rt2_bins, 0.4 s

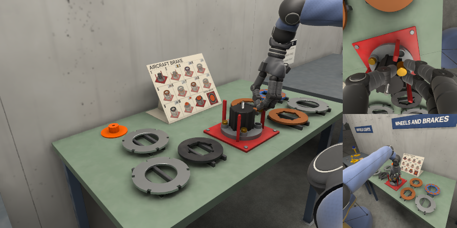R 274 -701 124, 19 18 -96, -66 75 0, 10, tips 0 -16 176, 15 17 178, -15 16 178. Base. Camera 244 290 513, 34 -85 -41, -94 -35 -4

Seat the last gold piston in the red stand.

0 128 127 95 128 128 128 255 128 128 128 128 128 128 128 128 128 128 128 128
